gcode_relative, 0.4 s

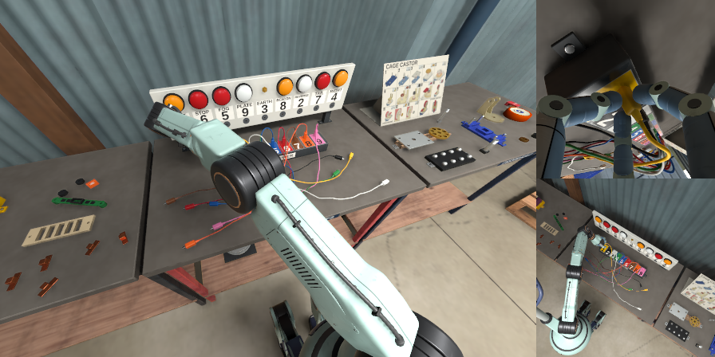R 639 179 69, 24 -54 -81, 49 -65 58, 16, tips 0 -12 142, 17 6 145, -16 5 144. Base. Head -18 50. Camera 55 186 567, 61 -20 -76, -31 -95 0

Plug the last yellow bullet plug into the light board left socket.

G91 G1 X-13.6 Y-1.2 Z38.3 A8.5 B0.0 C-2.6 S27.9
M100 (thumb) 0.0 -5.0 2.4
M100 (index) -1.0 1.1 0.3
M100 (middle) -0.9 1.3 0.9
